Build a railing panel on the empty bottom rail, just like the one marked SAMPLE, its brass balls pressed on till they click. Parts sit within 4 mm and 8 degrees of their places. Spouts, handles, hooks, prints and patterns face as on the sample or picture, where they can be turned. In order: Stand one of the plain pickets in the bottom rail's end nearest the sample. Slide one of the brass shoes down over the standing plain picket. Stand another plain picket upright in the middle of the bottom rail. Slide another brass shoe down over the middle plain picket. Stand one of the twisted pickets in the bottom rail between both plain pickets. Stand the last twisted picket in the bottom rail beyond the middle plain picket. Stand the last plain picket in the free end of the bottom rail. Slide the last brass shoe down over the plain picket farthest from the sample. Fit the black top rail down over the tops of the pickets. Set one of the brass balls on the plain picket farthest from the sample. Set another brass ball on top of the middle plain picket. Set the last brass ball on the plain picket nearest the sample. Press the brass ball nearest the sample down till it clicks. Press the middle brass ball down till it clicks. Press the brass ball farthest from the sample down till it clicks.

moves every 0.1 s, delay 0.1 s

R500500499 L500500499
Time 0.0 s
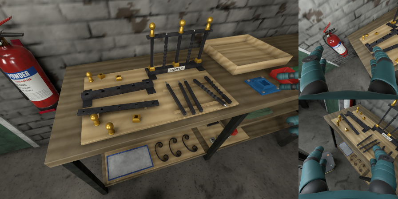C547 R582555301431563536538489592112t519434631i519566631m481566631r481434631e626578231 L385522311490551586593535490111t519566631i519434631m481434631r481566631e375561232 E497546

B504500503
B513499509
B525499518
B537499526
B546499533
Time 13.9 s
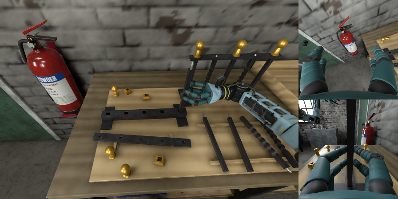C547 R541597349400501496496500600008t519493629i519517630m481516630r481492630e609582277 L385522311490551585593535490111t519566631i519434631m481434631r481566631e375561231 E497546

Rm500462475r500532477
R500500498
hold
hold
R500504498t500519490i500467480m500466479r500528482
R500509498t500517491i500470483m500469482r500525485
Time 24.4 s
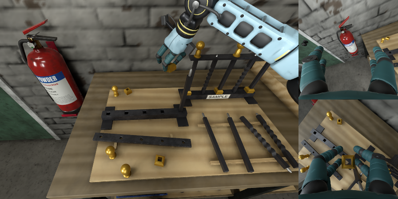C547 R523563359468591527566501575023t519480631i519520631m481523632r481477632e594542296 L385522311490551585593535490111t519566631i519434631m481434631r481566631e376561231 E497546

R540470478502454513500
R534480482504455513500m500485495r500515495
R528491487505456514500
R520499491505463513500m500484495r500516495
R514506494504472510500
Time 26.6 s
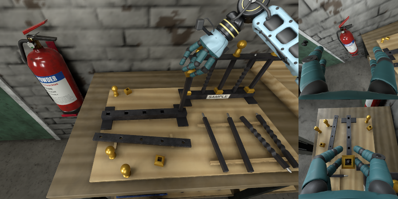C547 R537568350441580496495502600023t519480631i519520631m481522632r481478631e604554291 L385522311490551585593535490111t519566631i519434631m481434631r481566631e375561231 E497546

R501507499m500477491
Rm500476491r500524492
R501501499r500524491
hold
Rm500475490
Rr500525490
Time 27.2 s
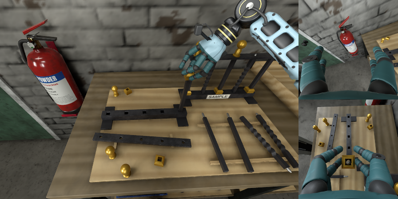C547 R537570350441580496495502600023t519480631i519520631m481522632r481478632e604555290 L385522311490551585593535490111t519566631i519434631m481434631r481566631e375561231 E497546

R501503499
R501510499500500501500m500474490e503501498
R502520499500500505500r500526489
R503530499500500510500m500474489
R504537498499500514500m500473489
R505542499499500517500r500527489
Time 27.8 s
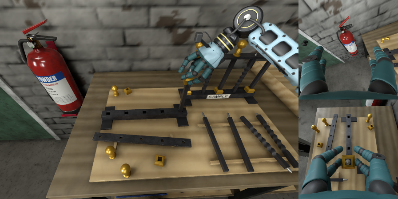C547 R537578350434575495495502600023t519480631i519520631m481522632r481478632e607559288 L385522311490551585593535490111t519566631i519434631m481434631r481566631e376561231 E497546

R505544499499500518500
R505545499499500517500m500472488
R504545499500501514500r500528488
R503545499
R501545499
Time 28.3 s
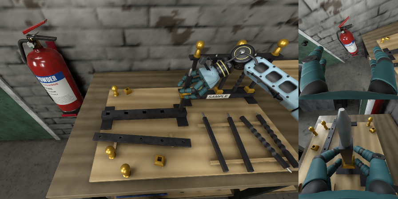C547 R538596350420559495495502600023t519480631i519520631m481522632r481478632e610570282 L385522311490551585593535490111t519566631i519434631m481434631r481566631e375561231 E497546

R500545498500500501500m500471487
R500543498r500529487
R500539499
R501532499m500470486
R501525499
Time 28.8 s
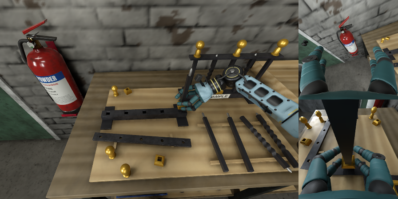C547 R538613350419558495495502600023t519480631i519520631m481522631r481478632e609576281 L385522311490551585593535490111t519566631i519434631m481434631r481566631e375561231 E497546

R500516498r500530486
Rm500469486
hold
hold
R500500499r500531485
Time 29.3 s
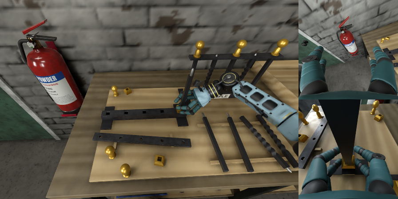C547 R538617350419559495495502600023t519480631i519520631m481522631r481478632e608578281 L385522311490551585593535490111t519566631i519434631m481434631r481566631e375561231 E497546

Rm500468485
Rt500493500i500506500m500474487r500525487
R500500499t500486500i500514500m500482490r500517490
R500501499t500487500m500484491r500515491
Rm500487493r500513493
Rm500489494r500512494
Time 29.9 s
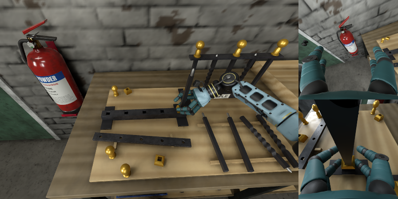C547 R538618350419559495495502600044t519469631i519530631m481522630r481477630e608578281 L385522311490551585593535490111t519566631i519434631m481434631r481566631e375561231 E497546

Rm500491496r500510496
R503499499m500493497r500508497
R511496499m500495498r500506498
R520492500m500497499r500504499
R530489500m500498500r500502500
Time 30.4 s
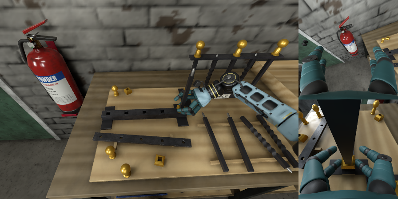C547 R541617350419559495495502600051t519466631i519534631m481523628r481477628e609578280 L385522311490551585593535490111t519566631i519434631m481434631r481566631e376561231 E497546

R535487501500501500500m500500501r500500501
R537488499497507497500m500502501r500497501
R537488496493514493500m500509502r500490502
R540487489488524488500m500510502r500490502
R544486481484532484500m500509501r500491501
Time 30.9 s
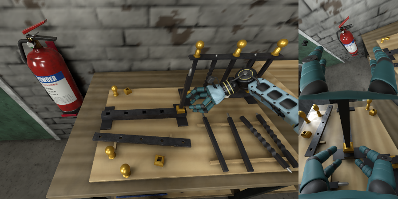C547 R555612350423563501508508599051t519466631i519534631m481528630r481471630e615573274 L385522311490551585593535490111t519566631i519434631m481434631r481566631e375561231 E497546

R548487471482537482500m500505501r500495501
R549488462481539481500
R548491456481540481500
R546493453480540481500m500501500
R544497451480540481500
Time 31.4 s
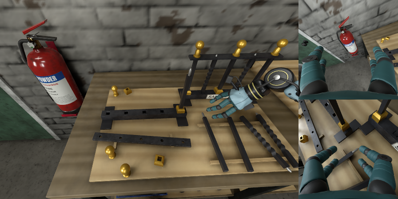C547 R575608336448584518562522575051t519466631i519534631m481534631r481466631e628559254 L385522311490551585593535490111t519566631i519434631m481434631r481566631e375561232 E497546

R541501451480540481500
R537507454480540480500
R533513458480539480500
R526520466480539481500
R520524474481537482500
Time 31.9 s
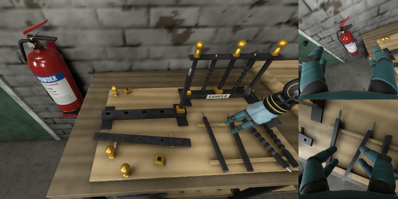C547 R590612319482598513596514524051t519466631i519534631m481534631r481466631e630551242 L385522311490551585593535490111t519566631i519434631m481434631r481566631e375561232 E497546

R512525483484531485500
R507522491488523488500
R503515496493514493500
hold
R500502498
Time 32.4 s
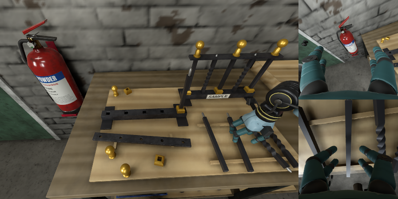C547 R594620314499600500600501491051t519466631i519534631m481534631r481466631e630555246 L385522311490551585593535490111t519566631i519434631m481434631r481566631e375561231 E497546

hold
hold
hold
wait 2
R499500499
hold
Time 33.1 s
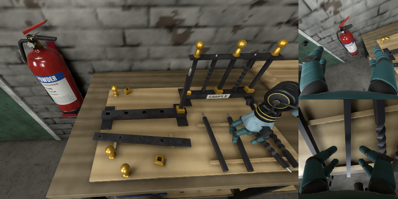C547 R594620314500600500600500491051t519466631i519534631m481534631r481466631e630555247 L385522311490551585593535490111t519566631i519434631m481434631r481566631e375561232 E497546

hold
hold
R500504500500499499500t500505500i500495500m500495500r500505500
R501509500
R501513500t500505500r500505500
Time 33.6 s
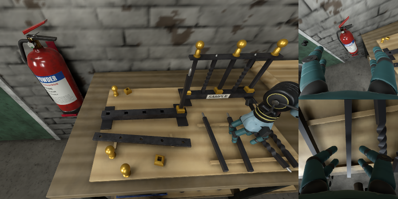C547 R594621314500600500600500492047t519468631i519532631m481532631r481468631e629555247 L385522311490551585593535490111t519566631i519434631m481434631r481566631e375561232 E497546

R501515499t500501500
R500515499t500505499i500492499m500492499r500508499
R500513499t500502500i500497500m500497500r500503500
R500509499t500505500i500493499m500492499r500508499
Rt500498501i500502501m500502501r500498501
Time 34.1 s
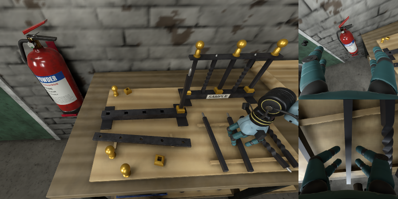C547 R594627314500600500600499492035t519474631i519525630m481525631r481475631e629557248 L385522311490551585593535490111t519566631i519434631m481434631r481566631e375561232 E497546

Rr500497500
hold
Rt500499500i500502500m500502500
Rr500499500
Rt500506500i500495500m500494500r500505500
Rm500495500r500505500
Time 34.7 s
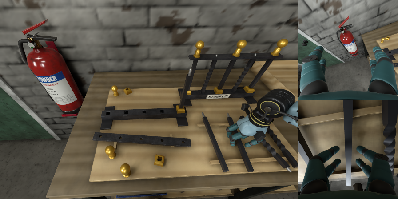C547 R594627314500600500600500492039t519472631i519527631m481527631r481472631e629557248 L385522311490551585593535490111t519566631i519434631m481434631r481566631e375561232 E497546

Rm500495500
Rt500506500i500495500m500494500r500505500
Rt500506500i500495500r500504500
Rt500506500i500495500m500495500r500504500
Rt500506500i500495500m500495500r500504500
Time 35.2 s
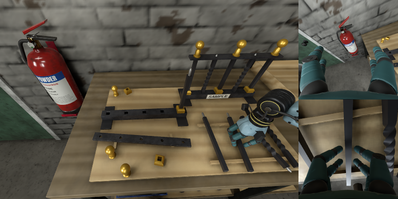C547 R594627314500600500600500492021t519482631i519520631m481519631r481479631e629557248 L385522311490551585593535490111t519566631i519434631m481434631r481566631e375561232 E497546

Rt500506500i500495500m500495500r500504500
Rt500506500i500495500m500495500r500504500
Rt500501500i500495500m500495500r500504500
Ri500499500m500499500r500504501
Rr500504500
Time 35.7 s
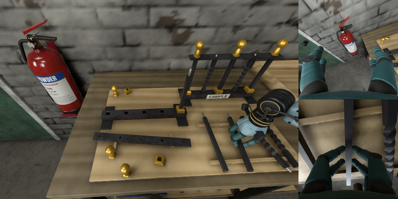C547 R594627314500600500600500492012t519487632i519515632m481514632r481485631e629557248 L385522311490551585593535490111t519566631i519434631m481434631r481566631e375561232 E497546

Rr500502500
Rt500512495i500483493m500483493r500514494
Rt500521490i500469483m500469483r500527485
Rt500527484i500460473m500460473r500536475
hold
